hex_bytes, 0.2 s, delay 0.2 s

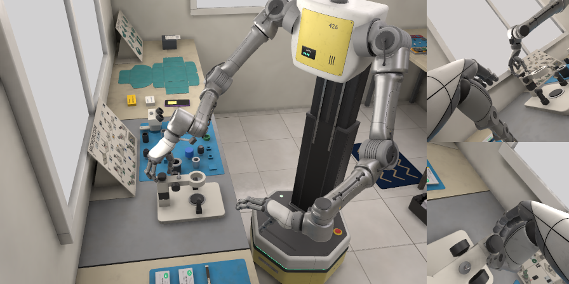R -192 966 1104, 0 100 0, -82 0 -58, 47, tips 13 20 134, 26 82 135, 7 83 136, -11 45 65. L 139 964 892, -69 67 27, 62 74 -25, 104, tips 9 10 133, 25 -112 135, 6 -113 135, -11 -113 131. Base. Camera 1891, 0 59 81, 100 -1 0

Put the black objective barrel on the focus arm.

6F970875B7FA7FD7024A47F77D48017FE82F800800820802800800800800800800800800800000800800800800800800800800800800800800800800800
